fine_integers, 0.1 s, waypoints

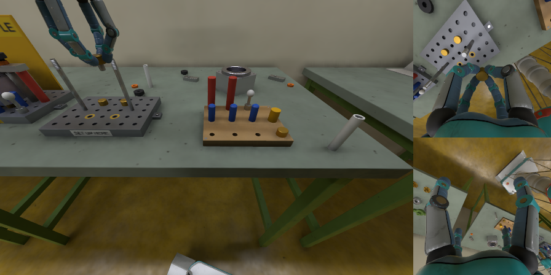R 313 -440 1195, 0 -1 -100, 0 100 -1, 126, tips 0 -73 123, 72 0 123, 0 72 123, -72 0 123. L 364 301 978, 1 0 -100, 41 -91 1, 16, tips 0 15 123, 15 0 123, 0 -14 123, -15 0 123. Base. Camera 157 26 1031, 71 23 -66, 31 -95 0
31281,-43979,119529,-19,-31366,165,12610,0,-7257,12321,7237,0,12328,0,7239,12327,-7239,0,12327,36376,30096,97833,30658,6600,130,1636,0,1541,12274,1503,0,12274,0,-1435,12274,-1477,0,12269,0,0,0

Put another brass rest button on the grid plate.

31226,-44054,119587,-24,-31405,-5,12610,0,-7253,12323,7235,0,12329,0,7235,12329,-7235,0,12329,35787,35161,98833,30768,6089,64,197,0,456,11752,-111,0,11401,0,123,11397,115,0,11404,76,0,0
